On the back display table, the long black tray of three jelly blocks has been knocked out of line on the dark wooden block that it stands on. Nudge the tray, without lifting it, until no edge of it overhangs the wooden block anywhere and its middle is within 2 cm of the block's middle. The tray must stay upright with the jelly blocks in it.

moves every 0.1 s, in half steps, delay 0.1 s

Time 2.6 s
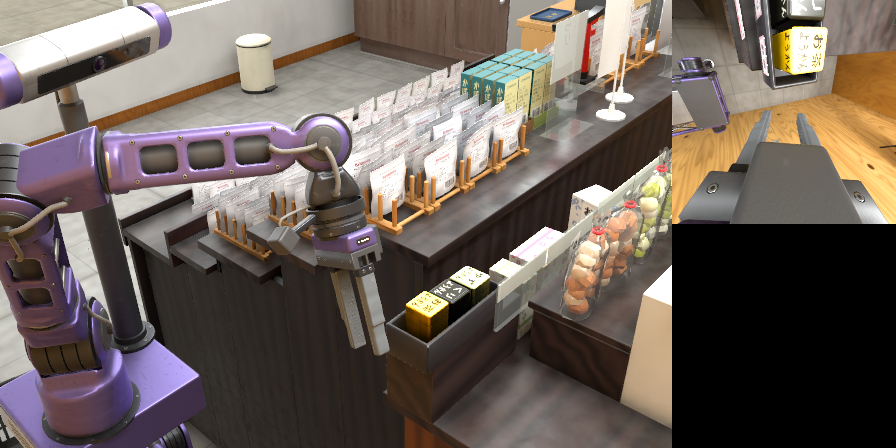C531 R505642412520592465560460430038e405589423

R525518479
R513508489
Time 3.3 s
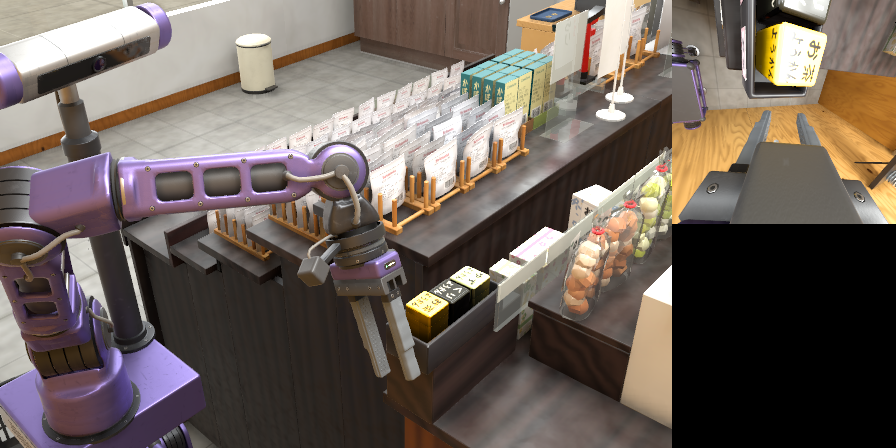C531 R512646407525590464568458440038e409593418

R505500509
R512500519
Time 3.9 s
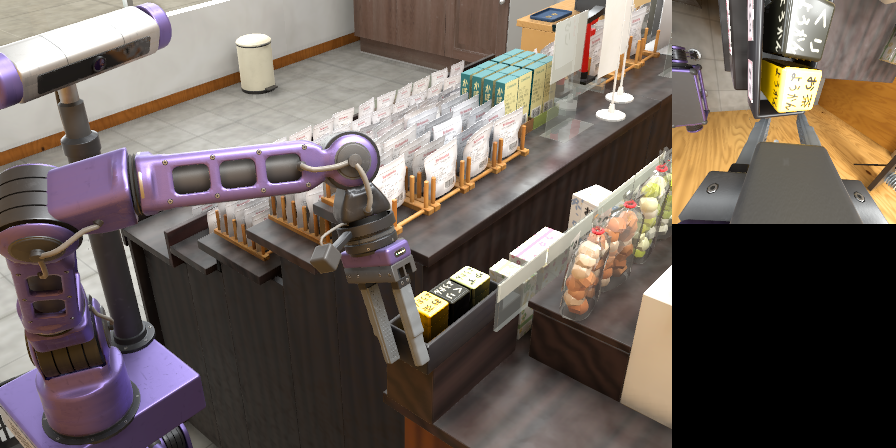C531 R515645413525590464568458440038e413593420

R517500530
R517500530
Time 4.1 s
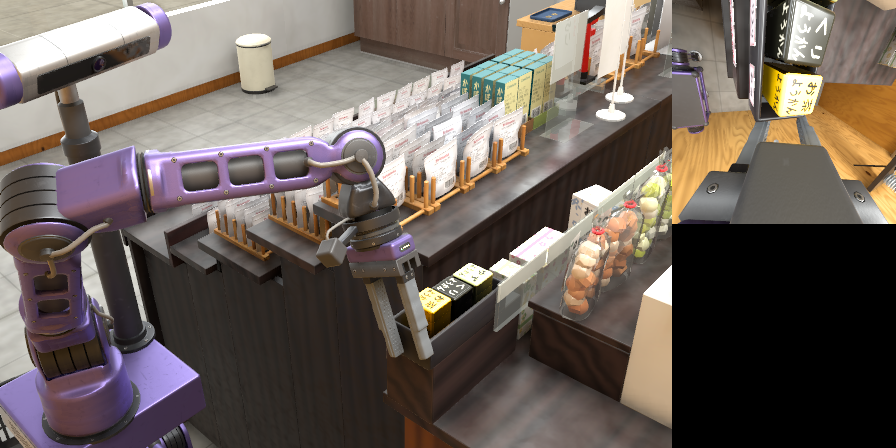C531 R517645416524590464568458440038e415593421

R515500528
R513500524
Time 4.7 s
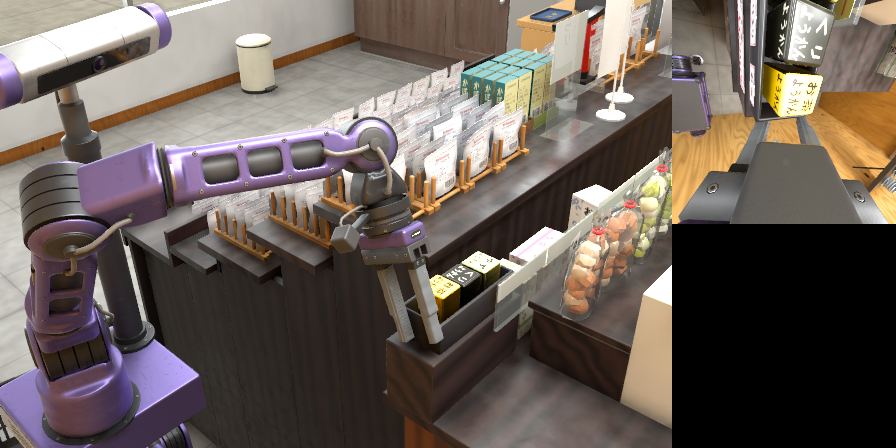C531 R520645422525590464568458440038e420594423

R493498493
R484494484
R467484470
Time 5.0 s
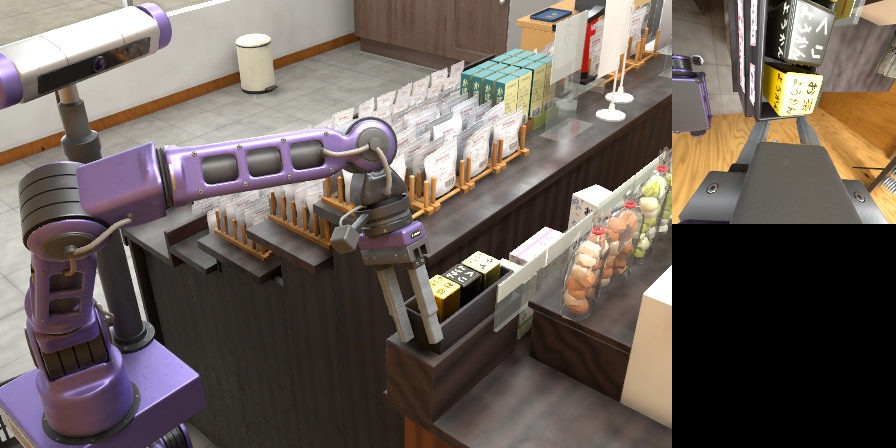C531 R520645422525590464568458440038e419594423

R454476463500500500540
R438466461500500500540
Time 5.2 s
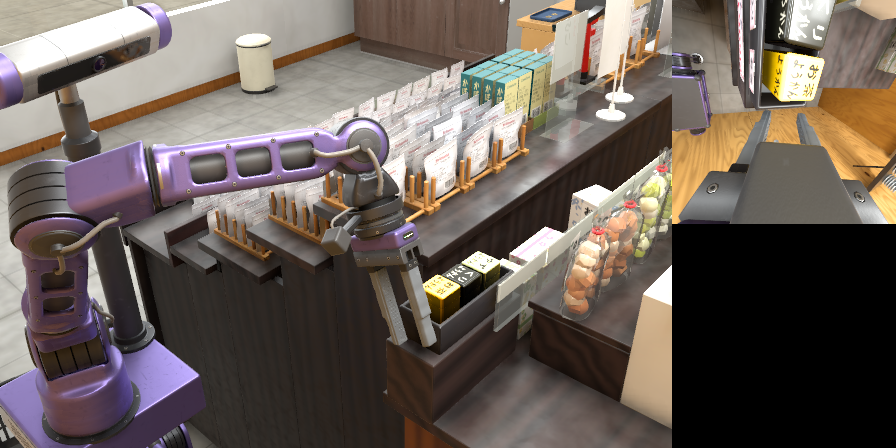C531 R517644419525590464568458440038e415593422

R429458466500500500540
R431458472500500500528
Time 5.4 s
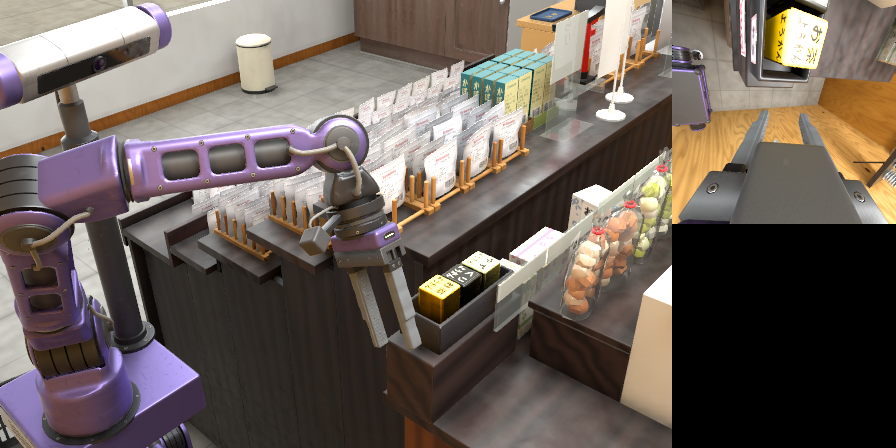C531 R510640415525590464568458440052e408590423

R440464477
R458474483
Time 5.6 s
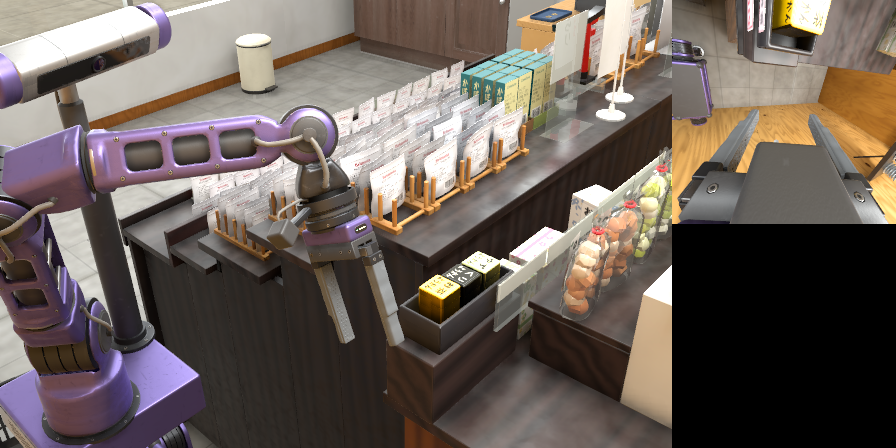C531 R503636412525590464568457441078e400588424

R473484489
R489494495
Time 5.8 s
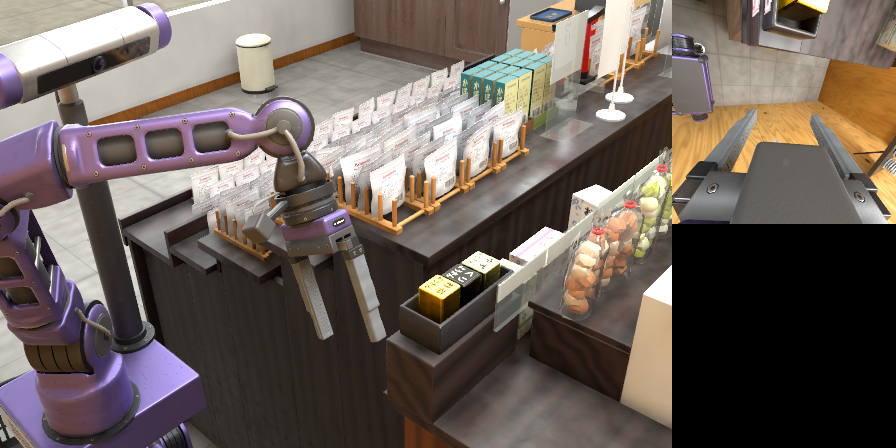C531 R498633410525590464568457441080e395588424

hold
hold
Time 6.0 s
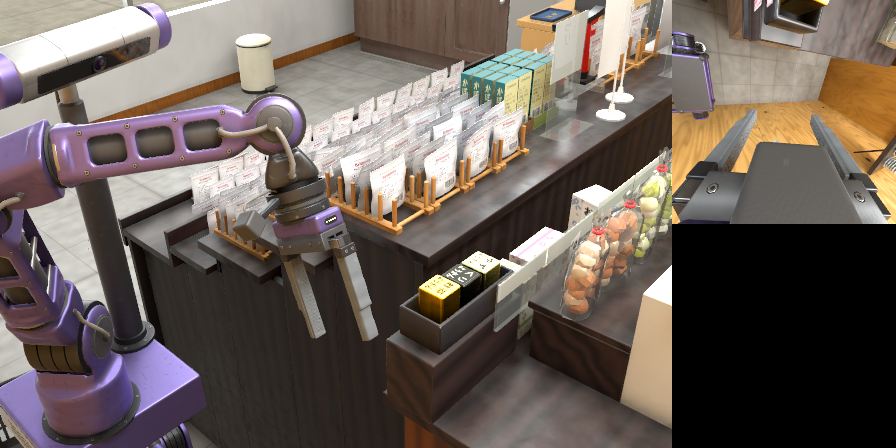C531 R496632409525590464568457441080e393588424

hold
hold
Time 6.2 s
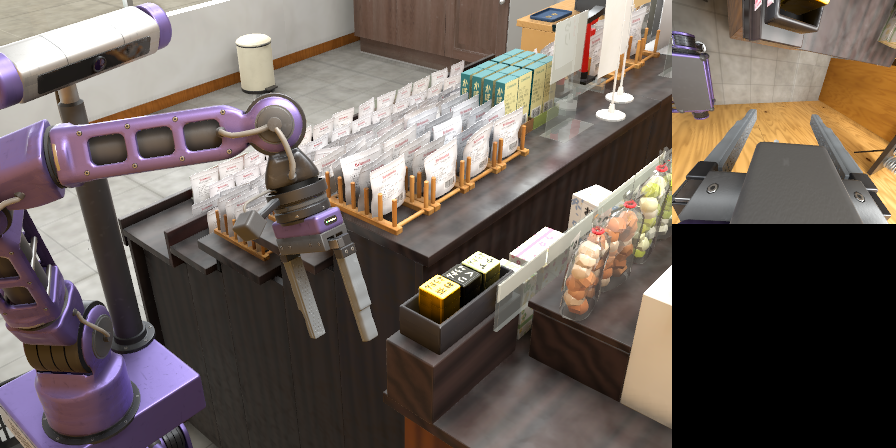C531 R496632409525590464568458441080e393588424

hold
hold
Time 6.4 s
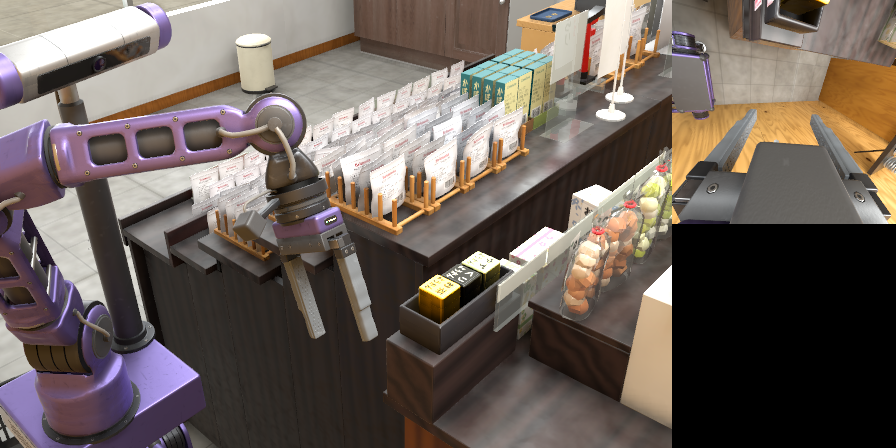C531 R496632409525590464568458440080e394588424

hold
hold
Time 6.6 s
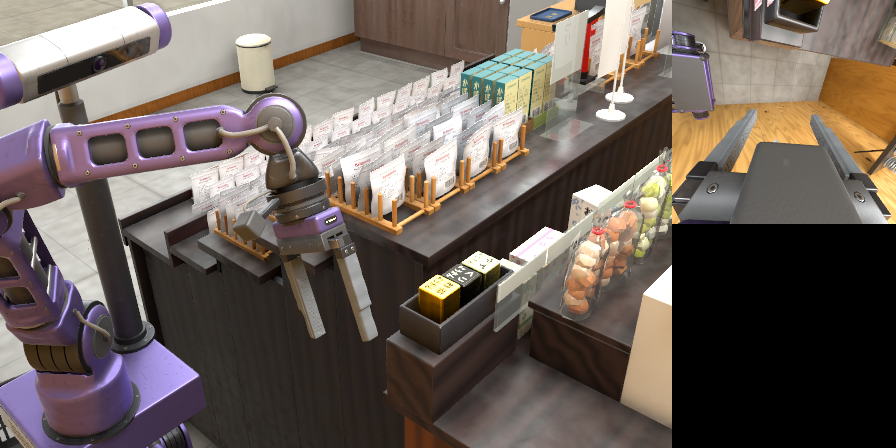C531 R496632409525590464568458440080e394588424

hold
hold
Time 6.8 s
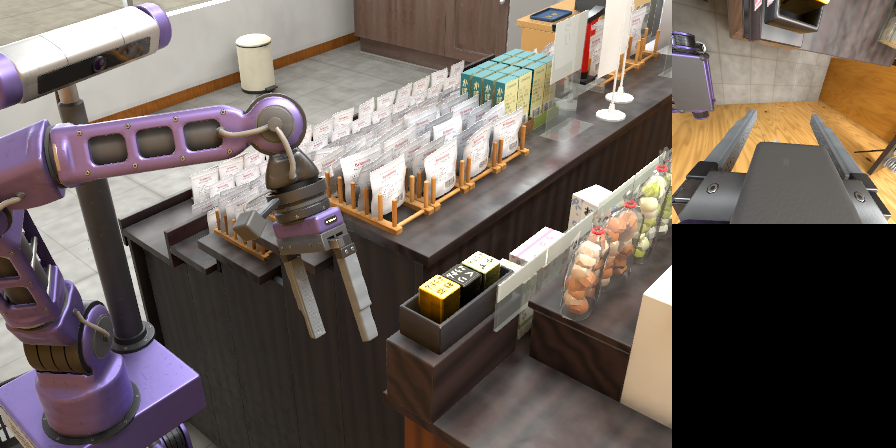C531 R496632409525590464568458440080e394588424

done
